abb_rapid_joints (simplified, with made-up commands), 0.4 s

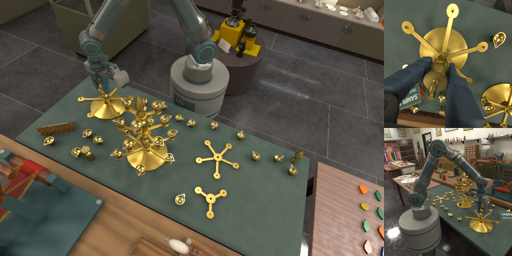R joints 34 25 112 -1 42 -40, 439 -281 135, 0 -1 -100, -11 99 -1, 34. Torso joints 158. Base. Camera 869 425 878, -53 -26 -81, -54 83 9
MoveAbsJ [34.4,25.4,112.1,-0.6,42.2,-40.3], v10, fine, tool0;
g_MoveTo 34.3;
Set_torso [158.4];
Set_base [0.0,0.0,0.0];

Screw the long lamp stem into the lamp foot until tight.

MoveAbsJ [34.5,27.3,108.7,1.0,43.8,14.3], v50, fine, tool0;
g_MoveTo 24.8;
Set_base [0.2,0.2,0.0];
